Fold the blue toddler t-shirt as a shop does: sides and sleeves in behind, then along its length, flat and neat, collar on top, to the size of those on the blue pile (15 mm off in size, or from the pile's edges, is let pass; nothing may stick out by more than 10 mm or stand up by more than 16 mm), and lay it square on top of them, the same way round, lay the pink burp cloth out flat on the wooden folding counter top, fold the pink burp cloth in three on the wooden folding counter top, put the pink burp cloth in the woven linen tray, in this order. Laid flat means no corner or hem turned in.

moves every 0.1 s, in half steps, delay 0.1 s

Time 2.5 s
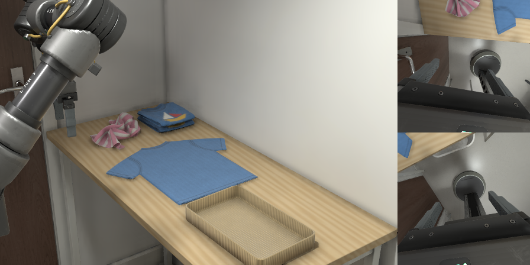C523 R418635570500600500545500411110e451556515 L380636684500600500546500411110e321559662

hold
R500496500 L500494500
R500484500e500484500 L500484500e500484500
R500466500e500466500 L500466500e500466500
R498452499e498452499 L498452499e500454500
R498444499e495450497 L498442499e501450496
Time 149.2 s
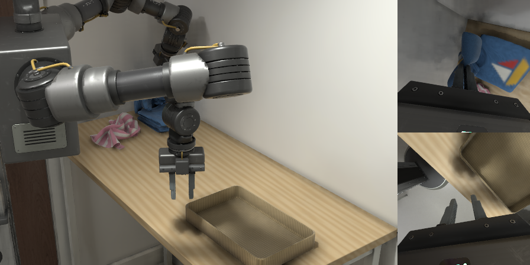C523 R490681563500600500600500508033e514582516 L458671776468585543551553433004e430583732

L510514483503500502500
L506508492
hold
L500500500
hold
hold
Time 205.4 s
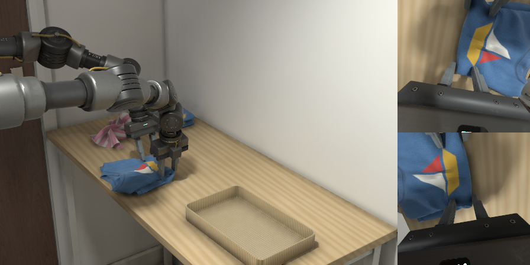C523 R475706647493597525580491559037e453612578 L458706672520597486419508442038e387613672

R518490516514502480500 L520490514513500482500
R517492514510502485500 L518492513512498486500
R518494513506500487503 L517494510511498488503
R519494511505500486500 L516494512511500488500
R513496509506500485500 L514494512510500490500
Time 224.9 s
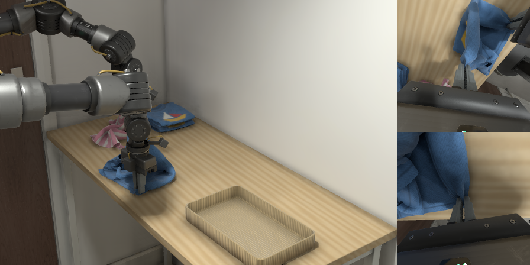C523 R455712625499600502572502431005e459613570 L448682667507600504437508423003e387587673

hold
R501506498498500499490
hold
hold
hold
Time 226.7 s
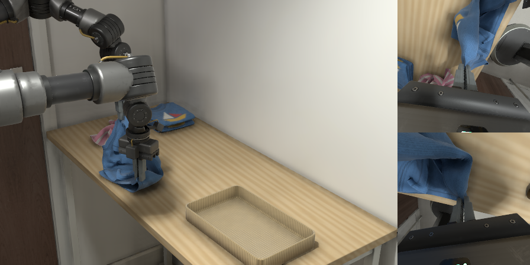C523 R456698621499600501591501459004e462602567 L437670671504600502426504432003e379577681

R501446481498472499500e509448484 L464460499498508503500
R501442478500470500500 L462458498499506502500
R500436473499468502500 L459458496499506502500
R499428470499468502500 L457456494499506502500e465458515
R497422466500468500500 L456454493498504503500
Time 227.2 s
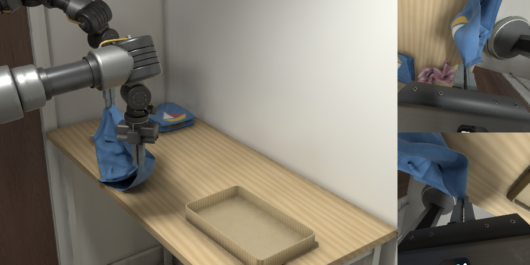C523 R456683615500600500599500483004e465590562 L427659670503600501422502437003e371568685

R497420463500468500500 L454452492499504502500
R495420462500468500500 L453452491499506502500
R492420463499466502500e500434458 L454454489499506502500
R491424464499468502500e496436460 L459458488498504503500
R493428465499468502500 L463460486498504503500
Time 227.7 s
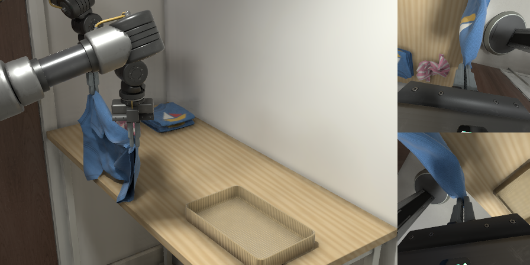C523 R455663606500600500599500512004e467574551 L416648668501600500420501440003e361558689

R493434468500472500500e491442464 L467462484
R492436470500476500500e483432468 L468464482
R489436470500478500500e482436467 L468464482
R486434471499478502500e484446464 L467464484
R485438470499478502500 L470466484
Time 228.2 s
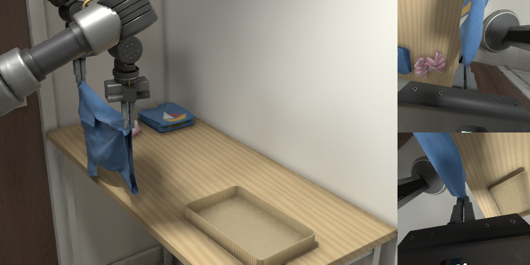C523 R453646598500600500594500534004e464557541 L407638664500600499419500442003e354552690

R486440471500478500500 L473466483
R488446472500478500500 L476470483
R489450475498478499500 L477474484
R489458480497478500500 L479478488
R492466484499480502500 L483482493
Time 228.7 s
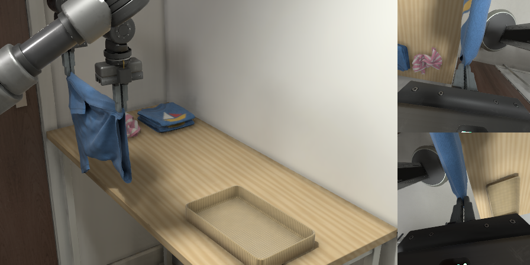C523 R450632591500600500585500552004e461548532 L401630660500600499419500442003e348546690

R494480491500488500500 L491490496
hold
hold
hold
hold
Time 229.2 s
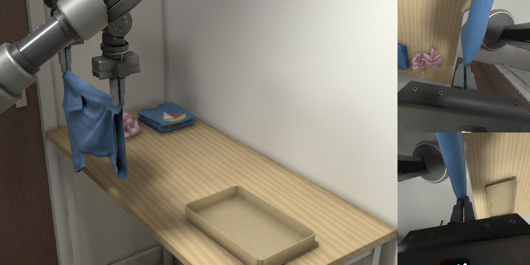C523 R449628589500600500582500558004e459545530 L399628659500600499419499442003e346545690

R500500500
hold
hold
hold
hold
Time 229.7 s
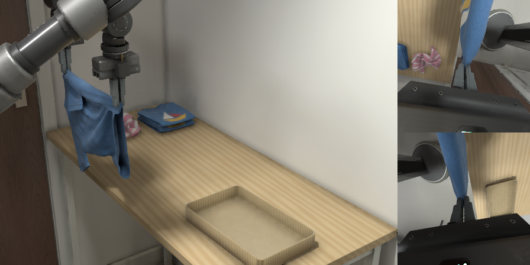C523 R449628589500600500582500558004e459545530 L399628659500600499419499442003e346545690

hold
hold
hold
hold
hold
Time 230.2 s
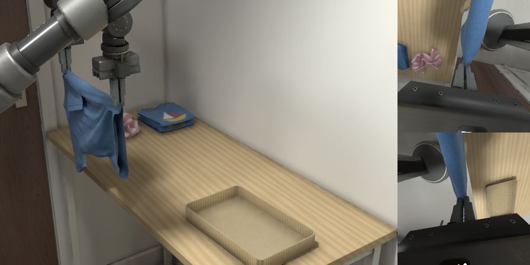C523 R449628589500600500582500558004e460545530 L399628659500600499419499442003e346545690

hold
hold
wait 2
R500514497 L500514500
R501532496 L500532497
R503550495e515524506 L500550497e518522506
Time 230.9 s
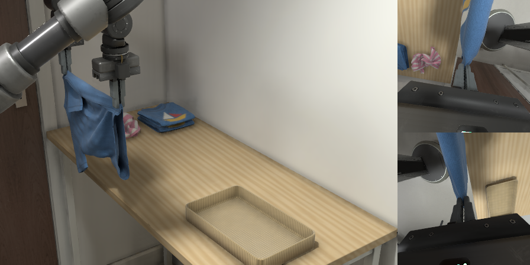C523 R448630589500600500582500558004e460545530 L399630659500600499419499442003e346546690

R505560496 L502558497
R503566495 L502566497
R500570493 L501570496
R502572494 L501572496
R502572494 L500572497
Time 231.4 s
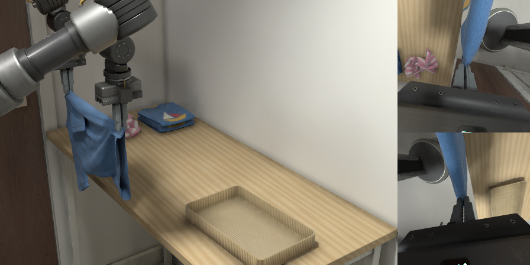C523 R449646588500600500582500558004e465554532 L399646658500600499419499442003e352554692

R501572496e518544513 L500572497
R501566496e514540515 L501568498
R503562502500498500500e513540516 L503564502
R510560507e513542516 L507560507
R516562512 L516560512
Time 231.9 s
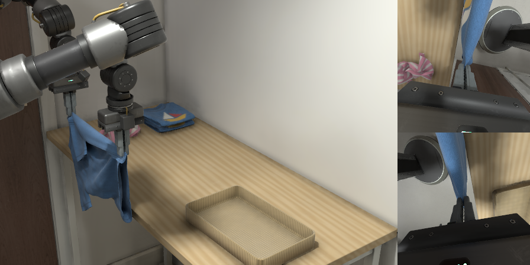C523 R450664587500600499581501558004e469566536 L400664658500600499419499442003e358566695

R523558516 L524558515e525540496
R526556518 L526556518e523536495
R527552517 L528552520
R523544516 L523544516
R518534513 L518534513
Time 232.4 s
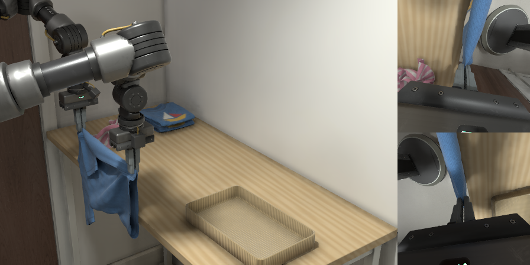C523 R456678592499600499581501558004e472577541 L406679662500600499419499442003e364577695

R510518507 L510518507
R503506502
R500500500
hold
hold
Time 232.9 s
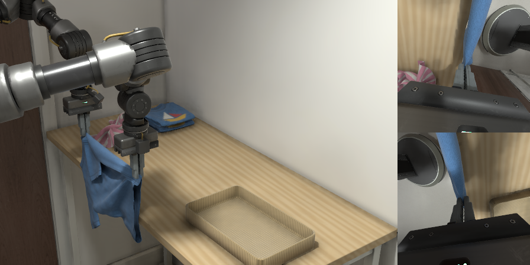C523 R458682593500600500581500558004e472581543 L408682663500600499419499442003e366581695

hold
B506500500
B517500500
B530500499
B542500498
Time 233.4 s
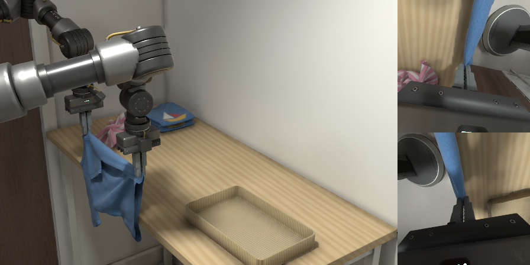C523 R461681596500600500581500559004e474581545 L410681666501600499419500441003e367581697

B552500497
B558500498
L502500501 B562500498
B562500499
B560500499
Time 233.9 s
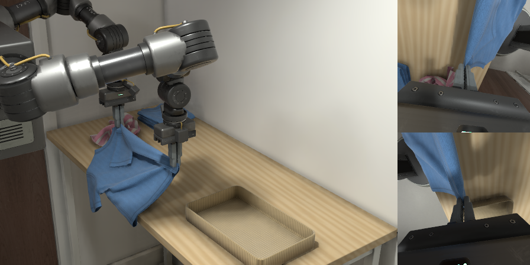C523 R486682613500600500581501558004e497581561 L435682683500600499419499442003e390581712

B555500500
B546500500
B534500500
B521500500
hold
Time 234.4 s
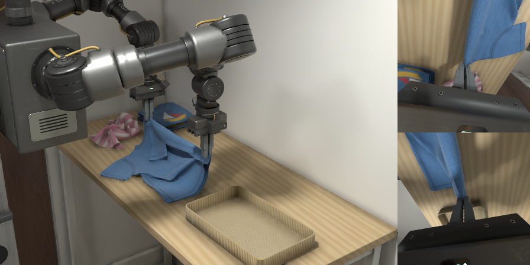C523 R506683627499600499581501558004e518581576 L456683697500600499419499442003e412581727

hold
hold
hold
hold
hold
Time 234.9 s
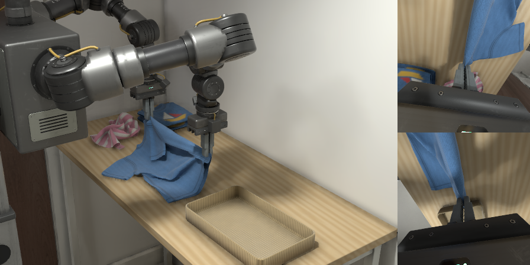C523 R506682627500600500581500558004e520581576 L456682697500600499419500442003e414581728

hold
hold
hold
hold
hold
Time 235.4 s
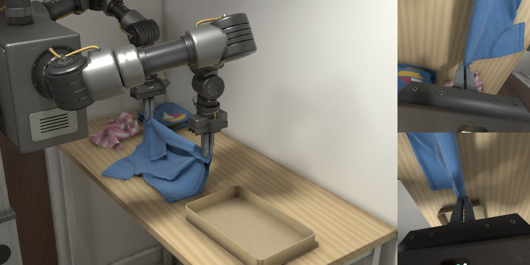C523 R506682627500600500581500558004e520581577 L456682697500600499419500442003e413581729

hold
hold
hold
hold
hold
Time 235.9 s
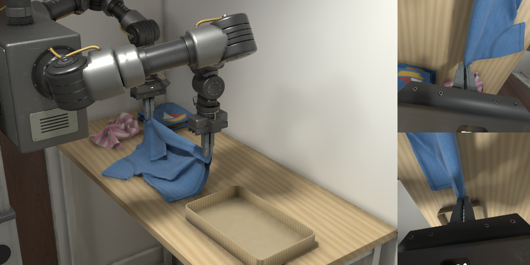C523 R506682627500600500581500558004e520581577 L456682697500600499419499442003e413581729

hold
hold
R507510505499500502500 L507510505499500502500
R516522512497500505500 L515522510497500505500
R526534518495500507500 L524534517495500507500
R531540522497500505500 L531540522498500506500
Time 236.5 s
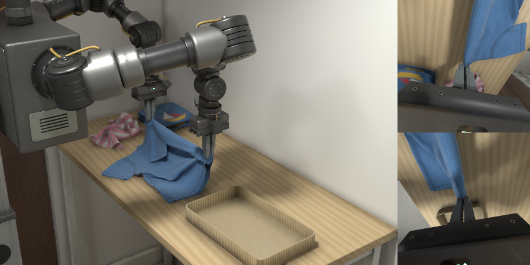C523 R507684628498600498581502558004e520583578 L457684698499600498419498441003e414582728

R533544523497498505500 L531542525498500506500
R533544523497498505500 L533544523497500505500
R533542523497500505500 L533542523497500505500
R531538522498500503500 L529538521497502505500
R529536521498500503500 L528534520
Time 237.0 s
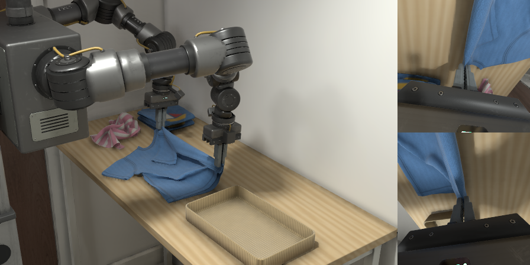C523 R516695634493600495581509558004e518592586 L465695704493600494419491442003e421592724

R528532520498500503500 L526532518498500503500
R523530519498500503500 L524530517e522540476
R524528517498500503500e484538530 L524528517498500503500e523540477
R523528516498500503500e485542531 L524528517498500503500
R520528514497500505500 L521528515498500503500
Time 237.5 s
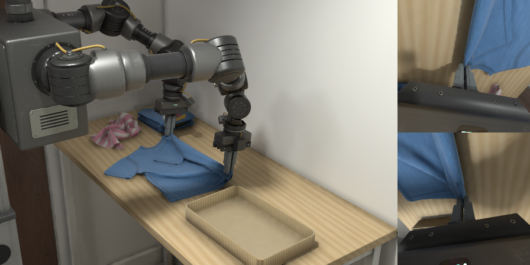C523 R523703639489599492580513558004e514600595 L472703709490599492420487442003e427600718

R521518512 L520518514499500504500
R515516510498500503512 L512516511498500503513
R510508507501500498500 L510508507500500500500
R508502506505500493526 L508502506503500495527
R513496506506500487500 L511496508510500490500
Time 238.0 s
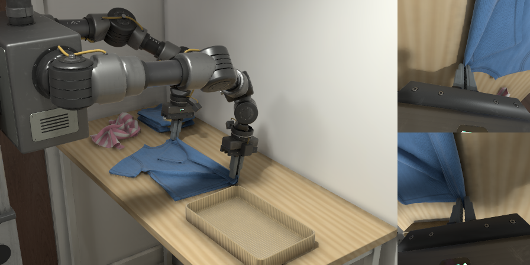C523 R527708642486599491580516557013e510607601 L476708712487599490420483442006e432607712

R515494510509500487506 L515494510510500485513
R520488514512500484500 L520490514512500484500
R518482516512500484500 L518482516512500484500
R512462511509500487500 L514462508509500487500
R503448502507500490500 L503446502507500490500
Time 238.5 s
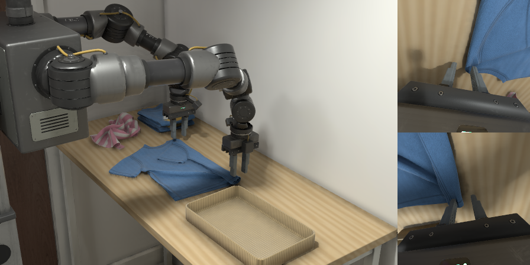C523 R531706645499600499581502558034e513604596 L480706715498600499419498442033e429604716

R490454493 L490454490503498495500
R477472484 L479470481501494498500
R469480478499500502500 L471482472499492502500
R462478473 L467480467497492500500
R459476468499500502500 L459476461498492503500
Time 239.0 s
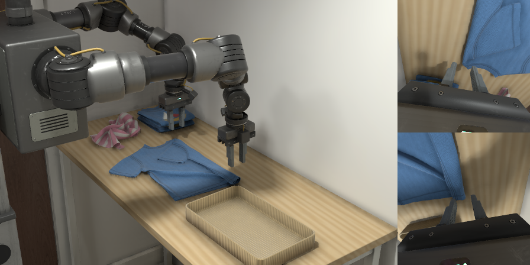C523 R528697643503600502581497558034e517596589 L478697712503600502421504439033e424596721

R451472465 L456472459499492502500
R448472463498500503500 L452470454499492502500
R448472463 L450472453499492502500
R449476464 L451476451498492503500
R449480464 L451480451498492503500
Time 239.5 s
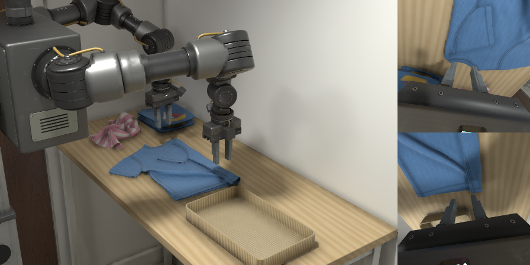C523 R516690634502600501581498558034e520591581 L466690701502600502426502433033e418592726

R450486467498500503500 L453486452499492502500
R452490468 L453490452499490502500
R454496472 L456498452499488502500e501498498
R455502473 L457504450499488502500e507500493
R455510473 L455510446499486502500e513506489
